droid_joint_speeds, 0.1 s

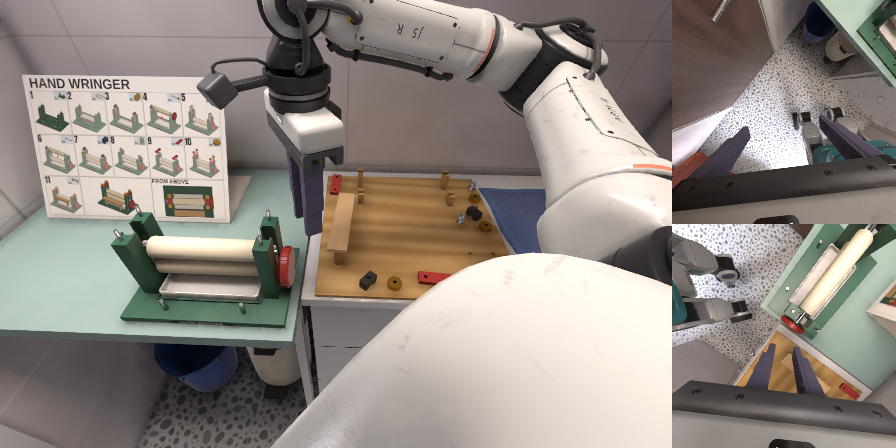R joints 106 63 -86 117 -75 103 -13, 382 -281 1046, 1 0 -100, 93 -37 0, 32. L joints -12 129 43 110 135 -98 42, 335 286 1176, 0 0 -100, 0 -100 0, 128. Torso joints 358. Base. Head -48 42. Camera 126 -62 1334, 50 -55 -67, -74 -67 0

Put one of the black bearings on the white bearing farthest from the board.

[-0.30, 0.74, -0.06, 0.62, -0.29, -0.22, -0.84, 0.75, 0.01, 0.00, 0.00, 0.01, 0.00, 0.00, 0.00, 0.00, 0.000, 0.000, 0.000, 0.00, 0.00, 0.00]
